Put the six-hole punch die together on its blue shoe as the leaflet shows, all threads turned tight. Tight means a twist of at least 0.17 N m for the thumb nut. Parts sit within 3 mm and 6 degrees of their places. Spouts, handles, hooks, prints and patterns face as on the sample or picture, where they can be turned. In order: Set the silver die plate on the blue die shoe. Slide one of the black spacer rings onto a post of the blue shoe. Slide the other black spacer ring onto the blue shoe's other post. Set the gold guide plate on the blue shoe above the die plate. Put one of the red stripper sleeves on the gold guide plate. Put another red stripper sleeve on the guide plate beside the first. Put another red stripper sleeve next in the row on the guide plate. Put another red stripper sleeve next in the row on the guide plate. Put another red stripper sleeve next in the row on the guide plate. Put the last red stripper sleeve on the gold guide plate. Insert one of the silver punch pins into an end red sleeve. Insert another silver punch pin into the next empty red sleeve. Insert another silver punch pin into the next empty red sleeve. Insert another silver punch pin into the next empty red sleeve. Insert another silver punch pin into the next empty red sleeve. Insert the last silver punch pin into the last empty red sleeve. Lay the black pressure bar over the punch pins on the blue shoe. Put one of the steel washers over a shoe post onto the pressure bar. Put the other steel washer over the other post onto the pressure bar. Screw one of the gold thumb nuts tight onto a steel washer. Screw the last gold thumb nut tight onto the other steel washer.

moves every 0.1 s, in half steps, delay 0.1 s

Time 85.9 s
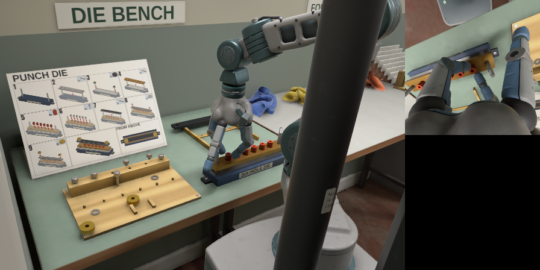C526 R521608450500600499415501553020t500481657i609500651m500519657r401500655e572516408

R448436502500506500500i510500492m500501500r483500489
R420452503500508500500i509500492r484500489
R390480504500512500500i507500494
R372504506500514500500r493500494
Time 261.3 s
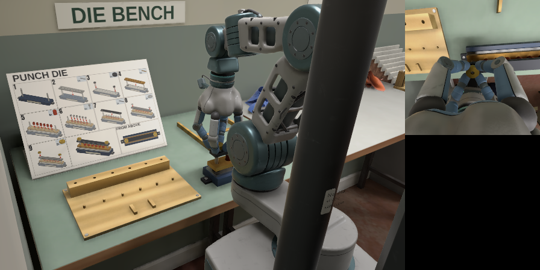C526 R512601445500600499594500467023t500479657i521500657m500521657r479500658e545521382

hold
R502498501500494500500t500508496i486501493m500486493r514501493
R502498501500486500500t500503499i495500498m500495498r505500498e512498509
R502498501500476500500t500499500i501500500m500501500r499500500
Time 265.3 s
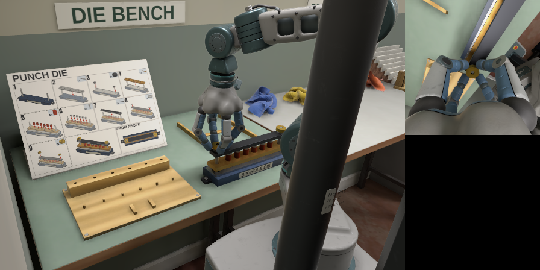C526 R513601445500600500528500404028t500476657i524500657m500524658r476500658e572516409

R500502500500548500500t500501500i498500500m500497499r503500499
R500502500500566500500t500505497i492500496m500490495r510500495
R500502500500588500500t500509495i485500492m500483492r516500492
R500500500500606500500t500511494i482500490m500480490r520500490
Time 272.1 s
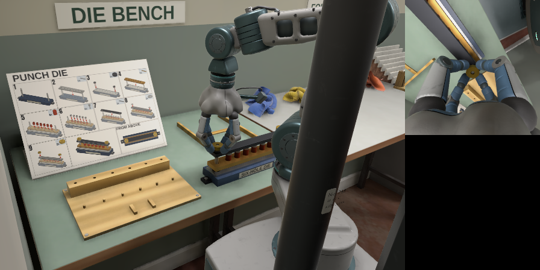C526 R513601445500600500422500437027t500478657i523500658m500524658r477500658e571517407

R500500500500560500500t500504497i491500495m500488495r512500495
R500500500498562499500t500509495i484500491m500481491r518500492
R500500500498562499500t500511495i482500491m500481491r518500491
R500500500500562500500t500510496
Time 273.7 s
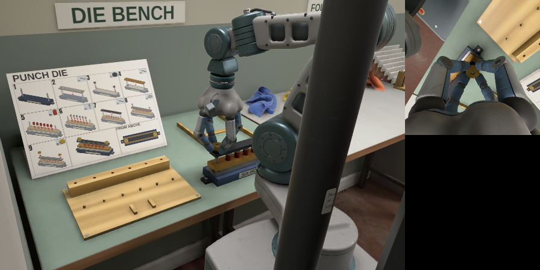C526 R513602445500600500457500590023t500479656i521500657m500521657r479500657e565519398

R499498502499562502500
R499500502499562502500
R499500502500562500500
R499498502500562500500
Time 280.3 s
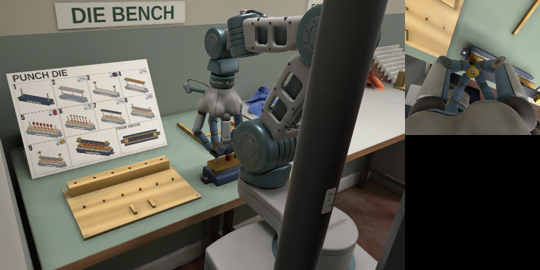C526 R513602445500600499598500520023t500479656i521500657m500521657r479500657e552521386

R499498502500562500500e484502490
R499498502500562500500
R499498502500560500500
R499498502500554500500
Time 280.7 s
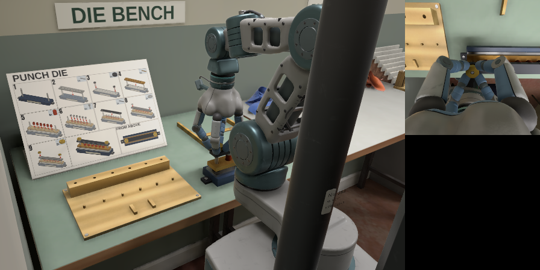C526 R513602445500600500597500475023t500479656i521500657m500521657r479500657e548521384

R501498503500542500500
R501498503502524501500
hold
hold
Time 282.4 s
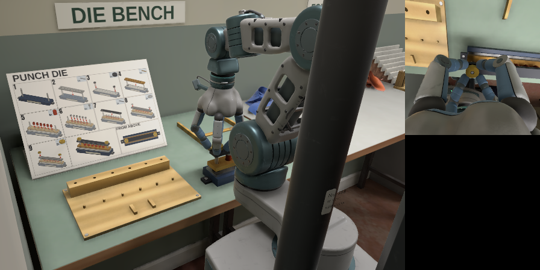C526 R513601445500600500600500498031t500475656i525500657m500525657r475500657e550521384

R500500500500384500500
R500500500500386500500t500499500i501500500m500502500r498500500
R500500500500386500500
R500498500500386500500
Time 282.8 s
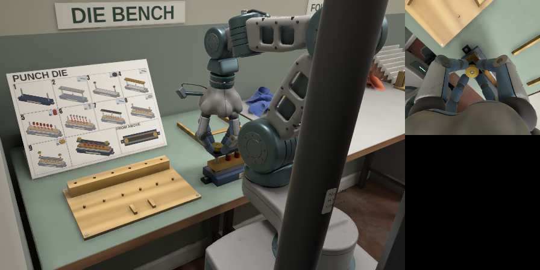C526 R513602445500600500569500573031t500475657i525500657m500525657r475500657e557521390

R500498500500386500500i501500500
R500500500500394500500t500499501r499500500
R502500501500408500500m500501500
R500500500500444500500
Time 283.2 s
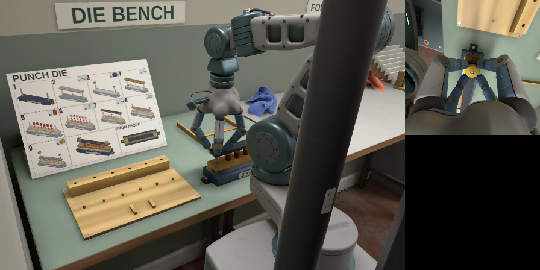C526 R513601445500600501495499600033t500474657i526500657m500526657r474500657e563520395

R500500500498478499500t500499500
hold
Ri501500500
R500500500
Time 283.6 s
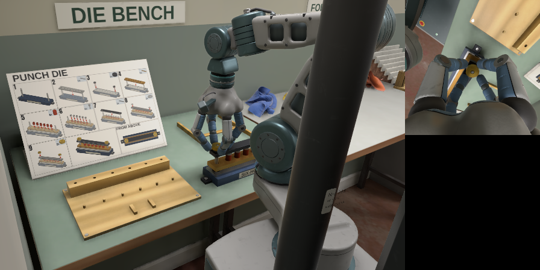C526 R513601445500600500469500595035t500473657i526500657m500527657r473500657e564520397

R500500500500504500500t500504500i496500500m500496500r504500500
R500500500500510500500
R500500500500518500500t500504500m500496500
R500500500500526500500t500504500i496500500m500496500r504500500
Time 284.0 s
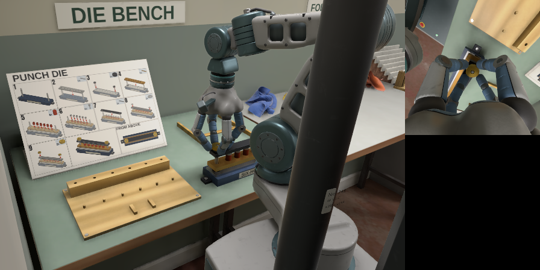C526 R513601445500600500473500596030t500476657i524500657m500525657r476500657e564520397

R500500500500538500500t500499500i501500500m500496500r504500500
R500500500500550500500t500499500m500495500r504500500e496504492
R500500500500558500500t500504498i495500498m500496498r503500498
R500500500500562500500t500509497i487500495m500489495r510500495
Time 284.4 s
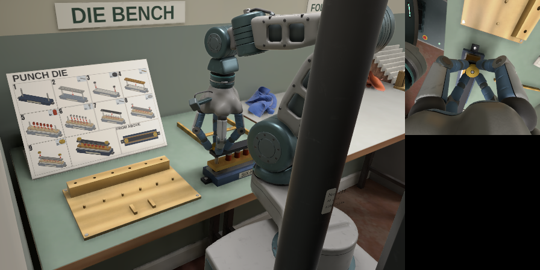C526 R513601445500600500499500600027t500476658i524500657m500522658r478500658e563520396

R498500499500562500500t500512495i483500493m500485492r515500492
R500500500500562500500t500509496i488500495m500488494r512500494
R500500500500562500500
R500500500500564500500t500510496i487500494m500487493r513500494
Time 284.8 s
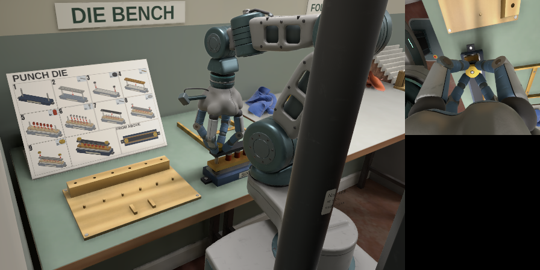C526 R513602445500600500542500591024t500478657i522500657m500521657r479500657e560521393

R500500500500564500500t500511495i485500493m500484492r515500492
R500500500500480500500i483500492m500483491r516500492
Ri482500491
hold
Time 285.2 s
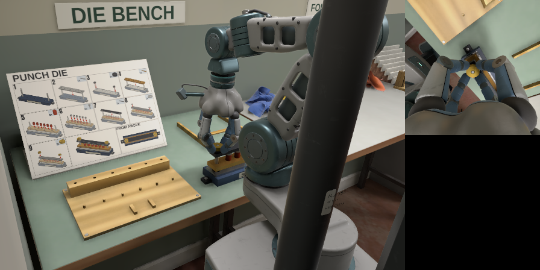C526 R513602444500600499563500578025t500478657i523500657m500522657r479500657e558521391

hold
hold
R499500502500508500500t500514494i478501489m500479489r519501491
R499500502500514500500t500517492i474501486m500475486r523501488
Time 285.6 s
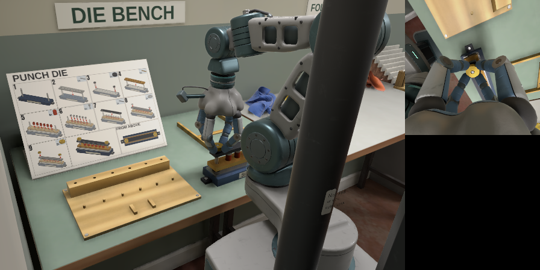C526 R513602445500600499554501584025t500478657i523500657m500521657r480500656e559521391

R499500502500512500500i473501485m500474485r524501487
Rt500517491i473501485r524501486
Ri473501484r524501486
Ri473501485r524501487
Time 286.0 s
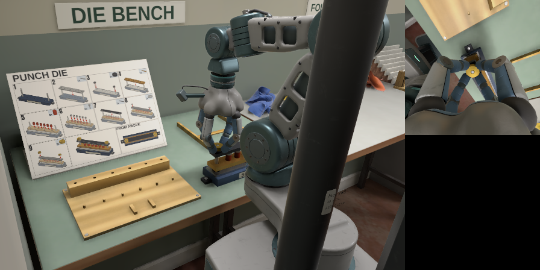C526 R513602445500600499560501580024t500478657i523500657m500521657r480500656e558521391

Ri473501485r523501487
R499500502500504500500i473501485r523501487
R499500502500512500500i473501485r523501487
R499500502500514500500i472501485r523501487
R499500502500510500500i472502485r523502487
Ri472502484r523502487
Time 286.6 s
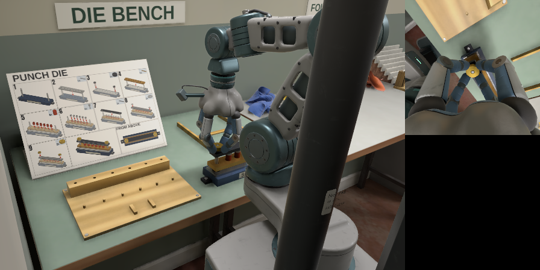C526 R513602444500600499564501577024t500478657i523500657m500521657r480500656e557521391

Ri472502484r523502487
Ri472502484r523502487
R499500502502504501500i472502484r523502487
R499500502502510501500i472502484r523502487
R499500502500516500500i472502484r523502487
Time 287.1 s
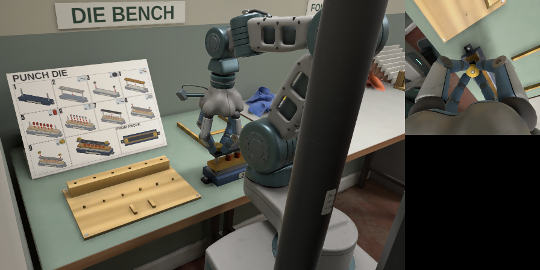C526 R513602444500600499565501576024t500478657i523500657m500521657r480500656e558521390

Ri472502484r523502487
R499500502500506500500i472502484m500475486r523502487
Ri471502484r523502488
Ri471502484r523502488
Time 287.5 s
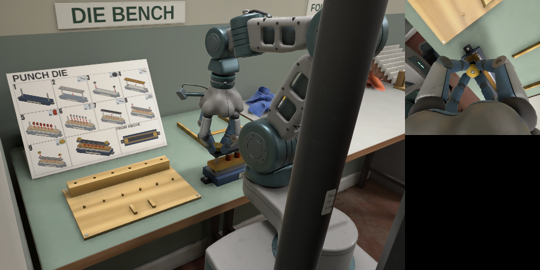C526 R513602444500600499570501571025t500478657i524500657m500521657r479500657e557521390

Ri472502484r523502488
Rt500509496i485501493m500487494r512501494
Rt500501500i500500501m500500499r500500499
Rt500498500i502500500m500502500r498500500
Rt500496500i504500500m500504500r496500500
R499500502t500490500i510500499m500511500r489500500
Rt500485500i512500500m500514500r484500500
Rt500490500i509500500m500510500r489500500
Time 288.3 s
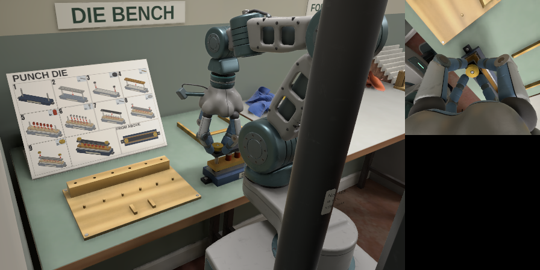C526 R513602445500600500571501571041t500469657i531500657m500529657r471500657e557521390

Rt500496500i504500500
hold
Rt500501500
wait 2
R500496500
R500490500
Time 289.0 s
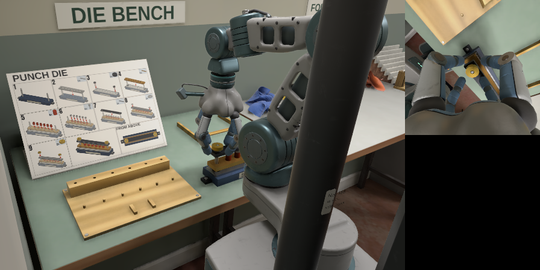C526 R513601445500600500571501571055t500463657i537500658m500537657r463500657e557521390

R500472500
R500448500
R500428500
R500416500
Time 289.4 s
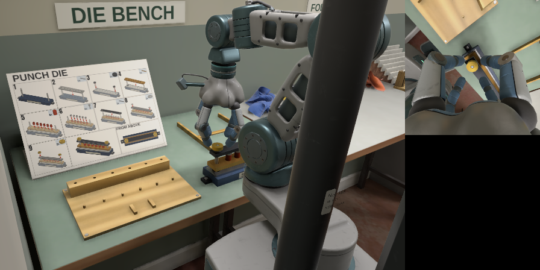C526 R513593445499600500571501571055t500463657i537500657m500537657r463500657e558522389

R500422500
R500440500e499494508
R500464500e505492517
R502484501e506494517
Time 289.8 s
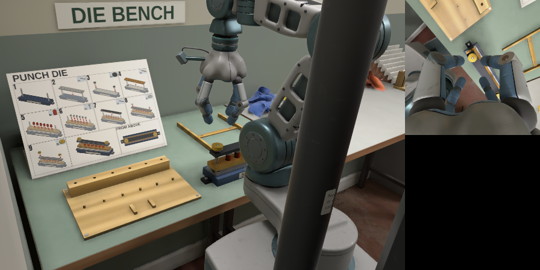C526 R513579444500600500571500571055t500463657i537500657m500537657r463500657e557522388

R502496501e505496515
Re503498510
hold
hold
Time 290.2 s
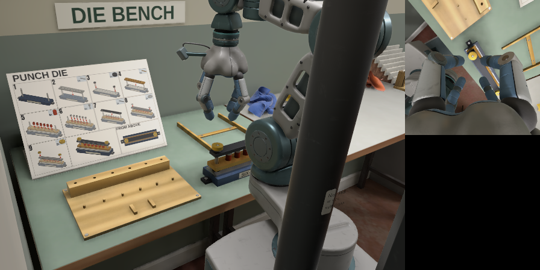C526 R513577444500600500571500571055t500463657i537500657m500537657r463500657e558521391

hold
hold
hold
R497500501
hold
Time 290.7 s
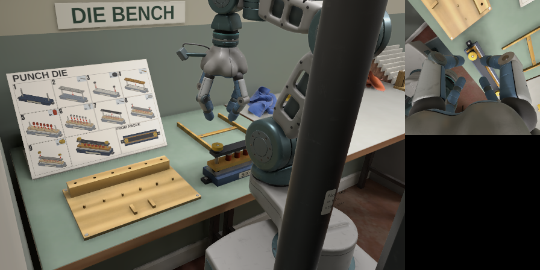C526 R513578445500600500571500571055t500463657i537500657m500537657r463500657e558521391

hold
hold
hold
hold
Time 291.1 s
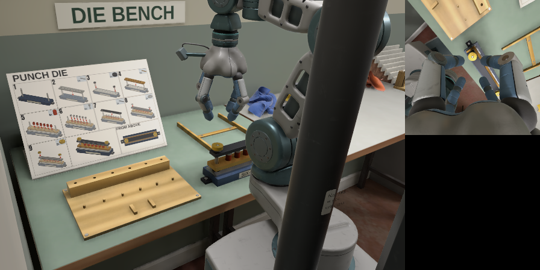C526 R513578445500600500571501571055t500463657i537500657m500537657r463500657e558521391

hold
hold
hold
hold
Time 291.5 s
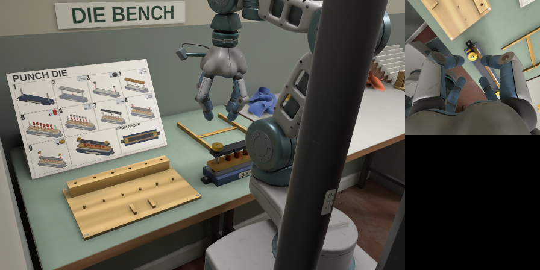C526 R513578445500600500571501571055t500463657i537500657m500537657r463500657e558521391

done
